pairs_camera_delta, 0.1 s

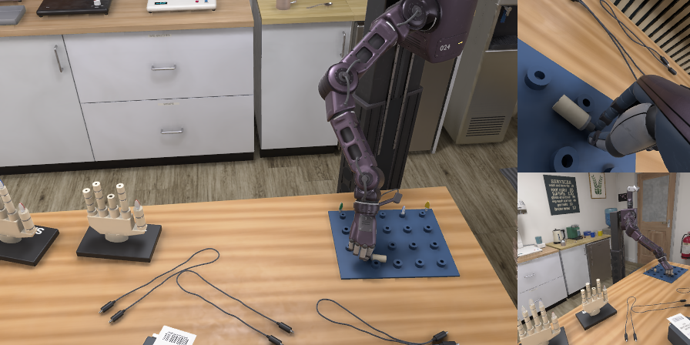R 273 214 1314, 0 77 64, -17 63 -76, 0, tips 13 32 104, 14 46 105, 5 36 63, -8 34 56, -18 33 50. Base. Camera 1877, 0 -77 -63

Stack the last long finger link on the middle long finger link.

position x=+5 y=-4 z=-5 thumb thumb_x=+0 thumb_y=+0 thumb_z=+0 index index_x=+0 index_y=+1 index_z=+0 middle middle_x=+0 middle_y=+0 middle_z=+0 ring ring_x=+0 ring_y=+0 ring_z=+0 little little_x=+0 little_y=+0 little_z=+0 | base forward=+0 left=+0 turn_left=+0.0
